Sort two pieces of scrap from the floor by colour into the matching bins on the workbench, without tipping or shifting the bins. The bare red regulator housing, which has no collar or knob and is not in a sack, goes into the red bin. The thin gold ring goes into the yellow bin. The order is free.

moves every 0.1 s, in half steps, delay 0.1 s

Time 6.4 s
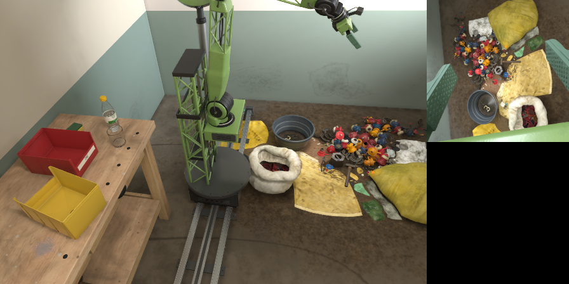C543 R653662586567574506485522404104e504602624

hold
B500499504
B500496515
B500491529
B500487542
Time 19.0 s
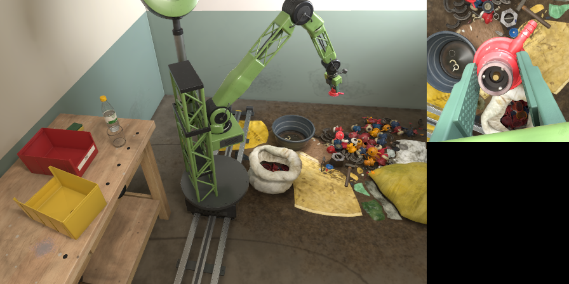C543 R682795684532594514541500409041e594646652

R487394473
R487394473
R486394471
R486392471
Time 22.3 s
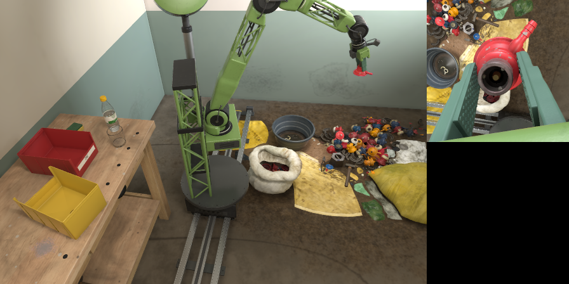C543 R679716600535594504510500401041e550614604

B500500442
B500500439
B500500437
B500500434
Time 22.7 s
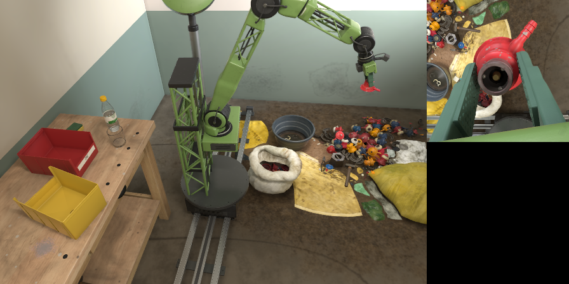C543 R674716562535594497492500400041e547614589

B500500432
B500500429
B500500427
B500500425
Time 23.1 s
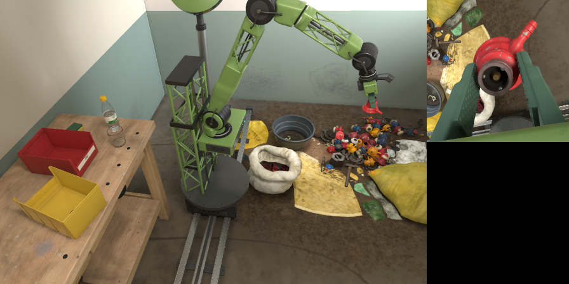C543 R659716519534594490470500404041e541614572

B500500423
B500500422
B500500420
B500500419
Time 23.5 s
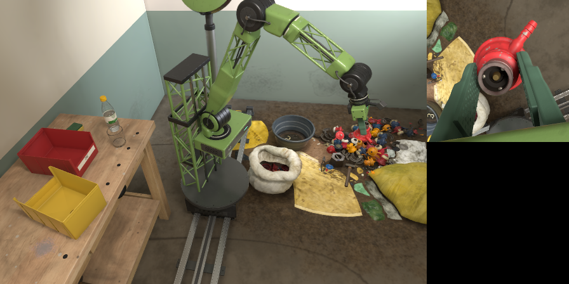C543 R632716477530594482449500414041e530614556

B500500418
B500500417
B500500416
B500500415
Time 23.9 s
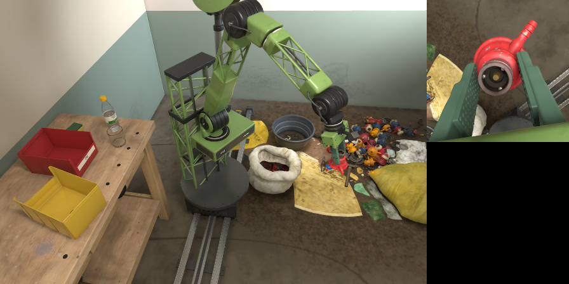C543 R593716440525594475428500430041e514614543

B500500414
B500500414
B500500415
B500500415
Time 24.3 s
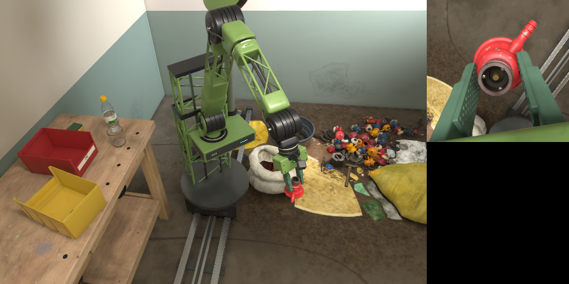C543 R543716413517594469412500452041e495614533

B500500415
B500500415
B500500416
B500500417
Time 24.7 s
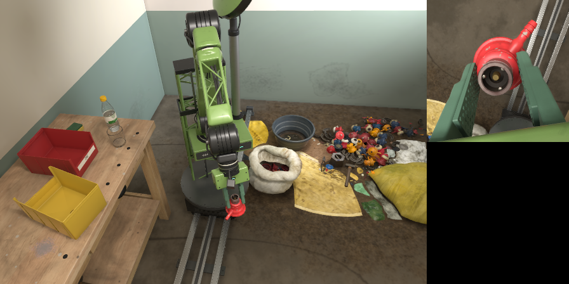C543 R489716401509594466403500476041e474614530

B500500418
B500500419
B500500421
B500500423
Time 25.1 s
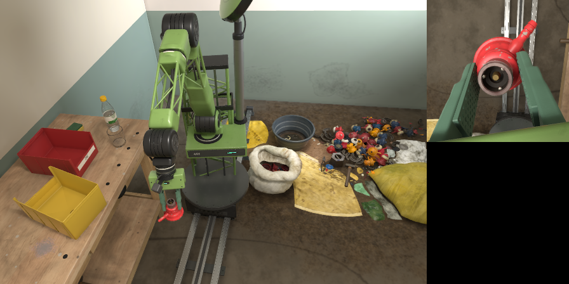C543 R436716403500594465400500502041e454614531

B500500424
B500500426
B500500428
B500500430
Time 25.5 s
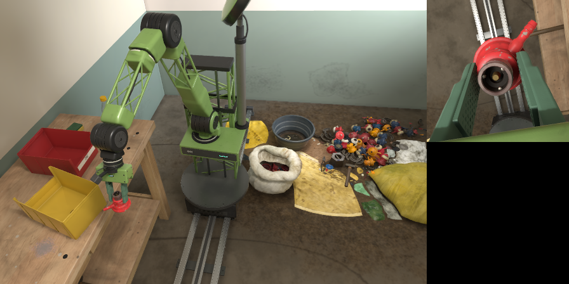C543 R389716417491594466403500525041e436614537

B500500432
B500500435
B500500438
B500500440
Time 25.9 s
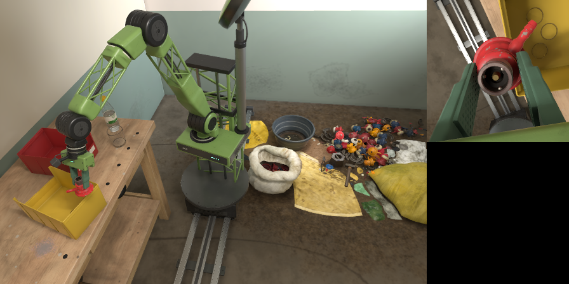C543 R351716438484594468410500544041e422614545

B500500443
B500500447
B500500450
B500500453
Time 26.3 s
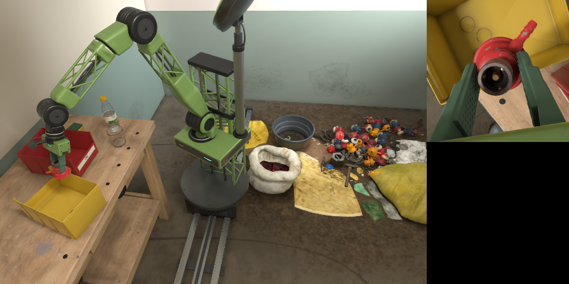C543 R323716461479594471419500559041e412614554

B500500456
B500500459
B500500463
B500500467
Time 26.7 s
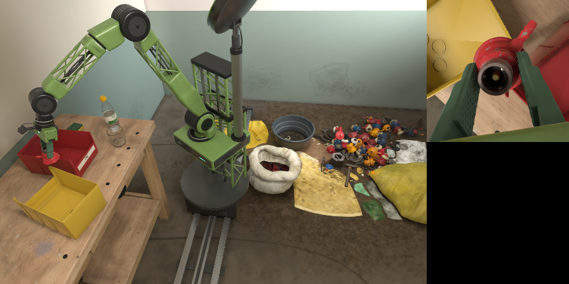C543 R304716482476594475428500570041e406614562

B500500471
B500500474
B500500478
B500500482
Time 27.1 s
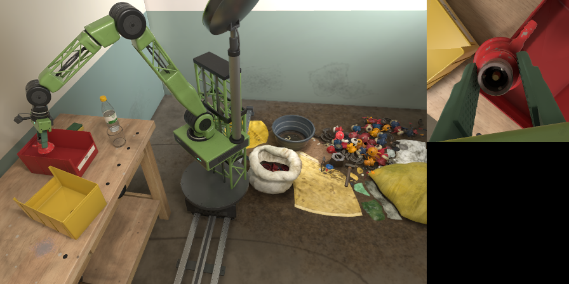C543 R294716497473594477435500576041e402614568

B500500486
B500500490
B500500494
hold
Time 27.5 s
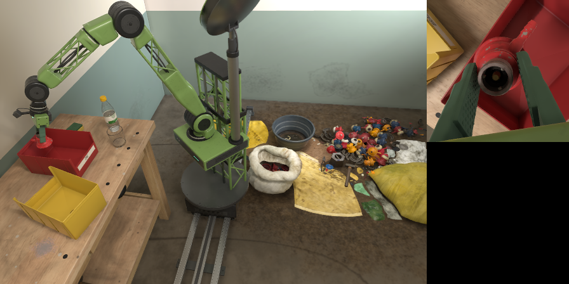C543 R289716504472594478438500578041e401614570

hold
hold
R497512515500502500500
R492528532500506500500
R492548534500506500500
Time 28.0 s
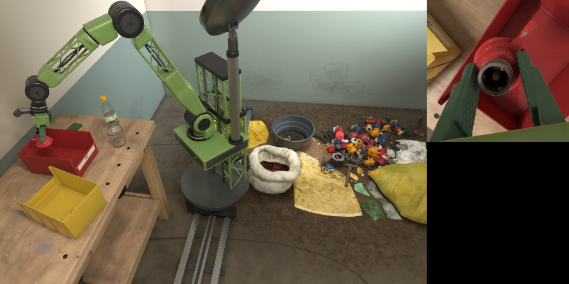C543 R289719507472594478439500579041e400614571

R492566527500506500500
R495582516
R499590507502504499500
R501590502502504499500
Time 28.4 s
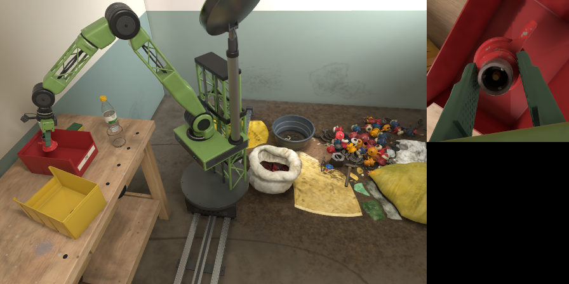C543 R287734512471594479442500581041e393617569

R501588502
R501576502500502500500
R500562500
R500546500500502500500
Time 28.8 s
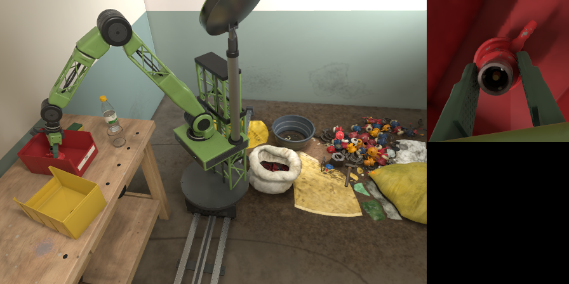C543 R287753512471594481444500583041e385621564

R500530500
R502514499
hold
R501498502
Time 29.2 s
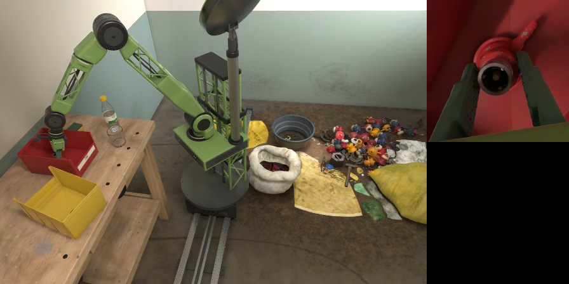C543 R287759512471594481444500583041e383623563

hold
hold
hold
R500502500
R500506500
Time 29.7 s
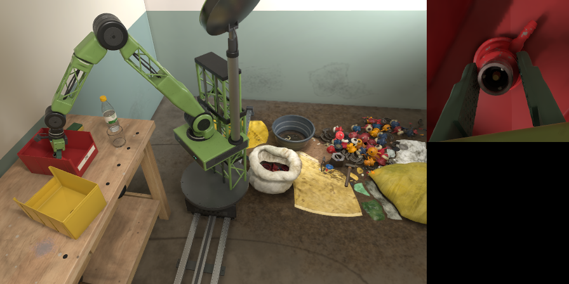C543 R287759512471594481444500583041e383623563

R500510500
R500510500
R500510500
R500510500
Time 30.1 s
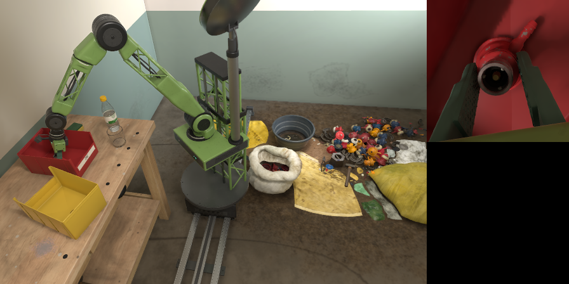C543 R287761512471594481444500583041e382624563

R500510500
R500512500
R500500500
hold
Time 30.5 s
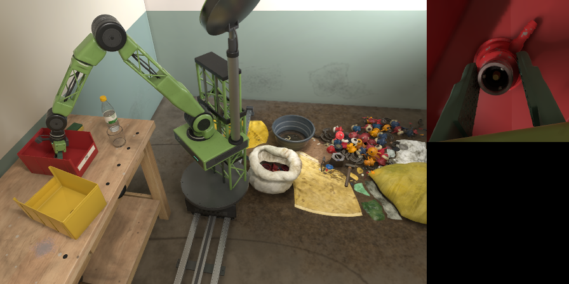C543 R287762512471594480444500583041e382624563

hold
hold
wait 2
R498500501500500500521
hold
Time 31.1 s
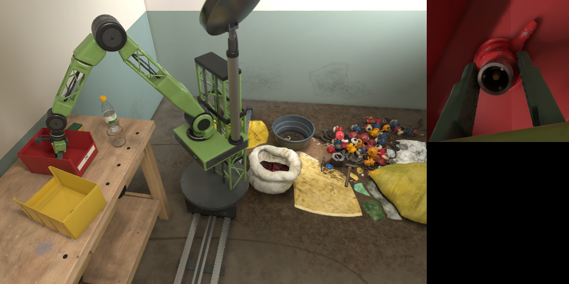C543 R287762512471594481444500583043e381624563

R500500500
hold
hold
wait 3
R500476500
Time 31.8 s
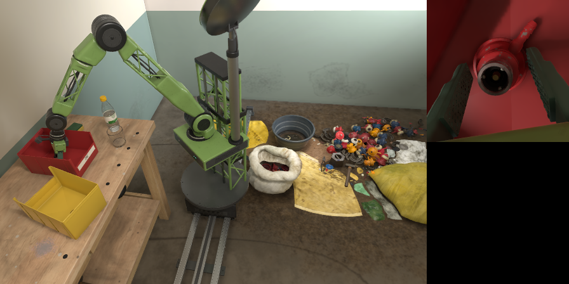C543 R287762512471594481444500583062e381624563

R500450500
R500424500500498500500
R500412500
R500402500500498500500
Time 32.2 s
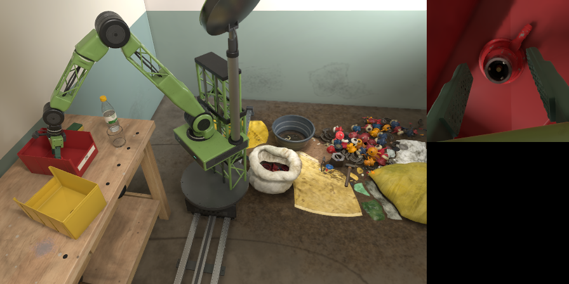C543 R287749512471594480443500583062e389619567

R500400500500496500500
R500406500
R500414500
R499432498
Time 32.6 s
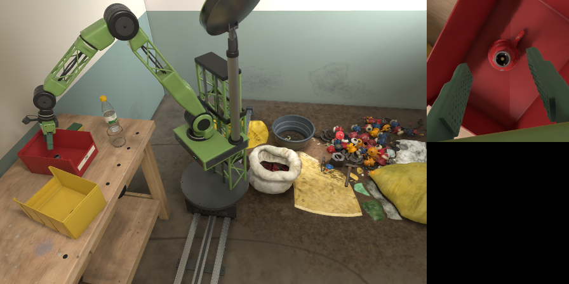C543 R287727512472594480442500581062e398615571

R500452500500498500500
R500476500
hold
hold
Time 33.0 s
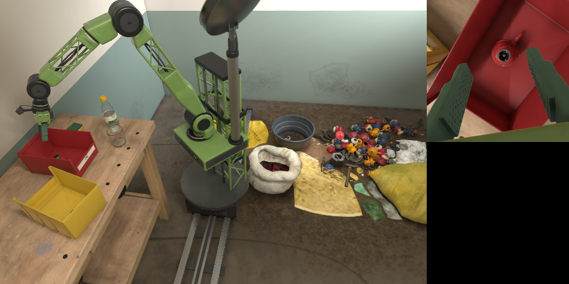C543 R287718512472594480441500581062e400614572

hold
hold
B500500501
B500500504
B500500508
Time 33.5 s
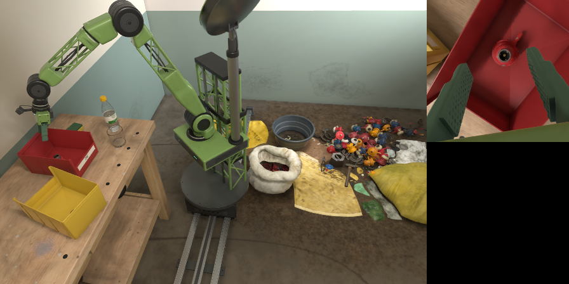C543 R288719511472594480441500581062e400614572

B500500512
B500500517
B500500521
B500500525
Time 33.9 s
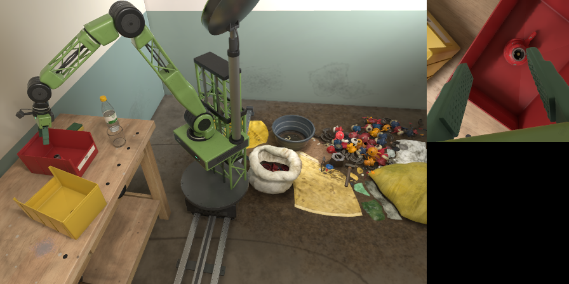C543 R293719502473594478437500578062e402614568

B500500529
B500500533
B500500536
B500500540
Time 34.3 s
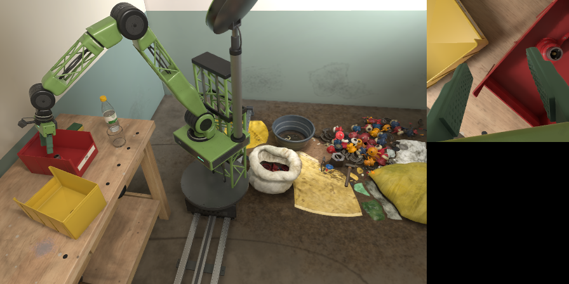C543 R305719485475594476430500571062e407614562

B500500544
B500500548
B500500551
B500500554
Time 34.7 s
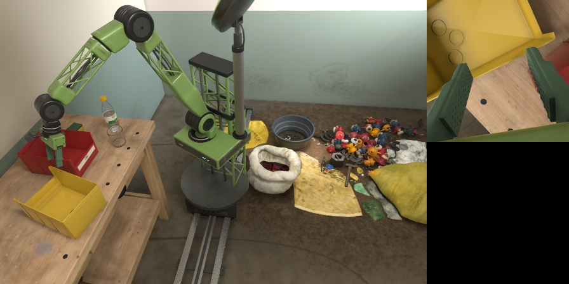C543 R325719462479594472420500560062e414614553

B500500558
B500500561
B500500563
B500500566
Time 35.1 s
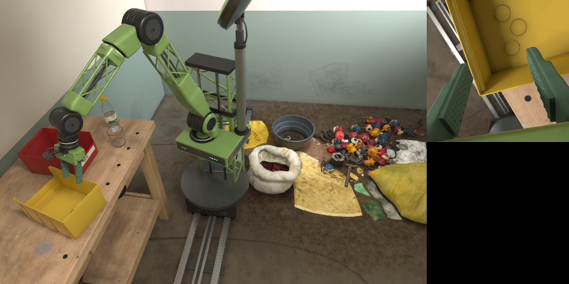C543 R355719437485594469410500544062e426614544

B500500569
B500500571
B500500574
B500500576
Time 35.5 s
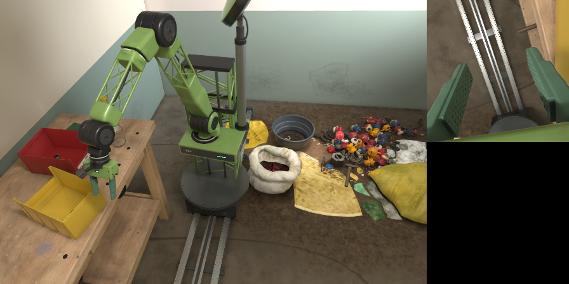C543 R395719416492594467403500523062e441614536

B500500577
B500500579
B500500581
B500500582
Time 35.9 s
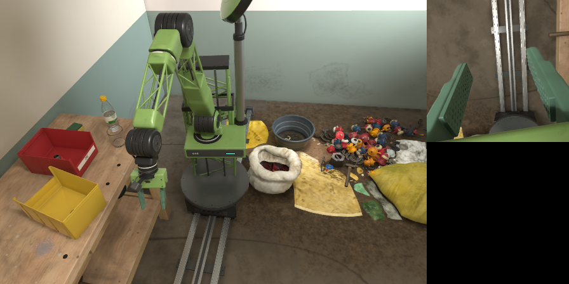C543 R445719404500594466400500499062e460614531

B500500583
B500500584
B500500584
B500500584
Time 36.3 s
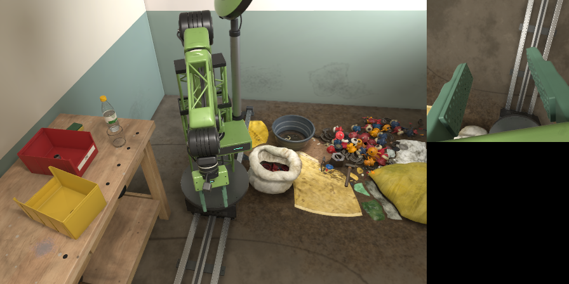C543 R499719404509594467404500473062e481614531

B500500585
B500500586
B500500585
B500500584
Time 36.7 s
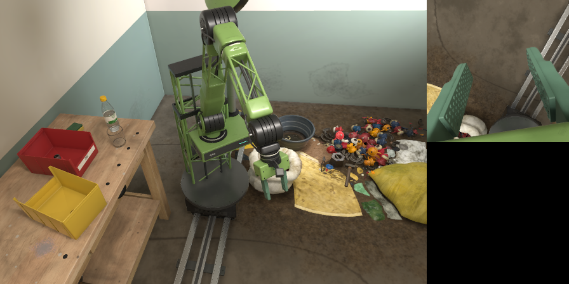C543 R552719419517594470414500449062e501614537

B500500584
B500500584
B500500582
B500500581
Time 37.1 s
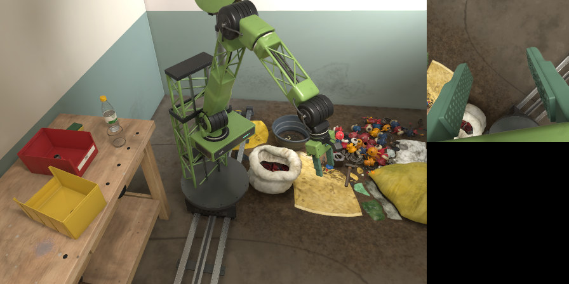C543 R598719447524594476430500428062e519614547

B500500580
B500500578
B500500576
B500500574
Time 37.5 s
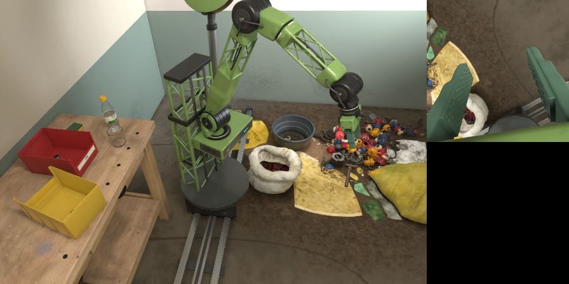C543 R634719482530594483450500413062e533614561

B500500572
B500500570
B500500567
B500500564
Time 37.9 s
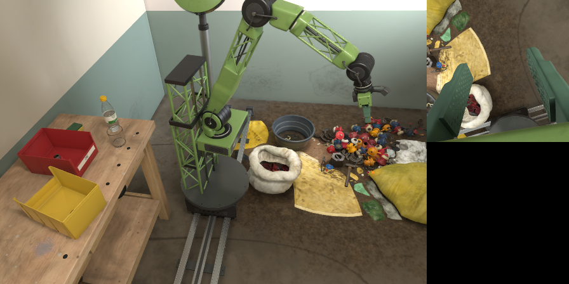C543 R658719521533594489470500405062e542614576

B500500561
B500500559
B500500556
B500500552
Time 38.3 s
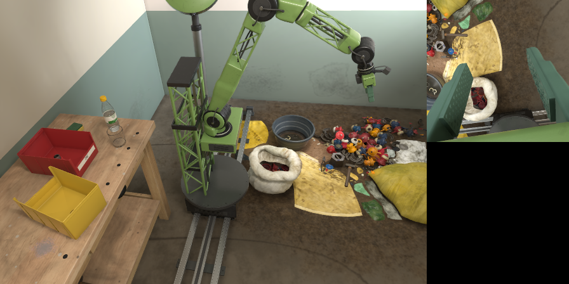C543 R671719557534594496488500401062e547614589

B500500549
B500500545
B500500541
B500500538
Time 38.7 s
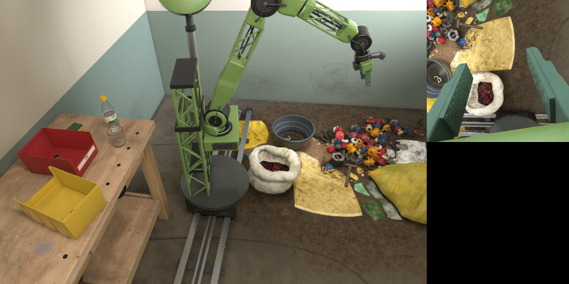C543 R676719586534594501502500400062e549614600

B500500534
B500500530
B500500526
B500500522
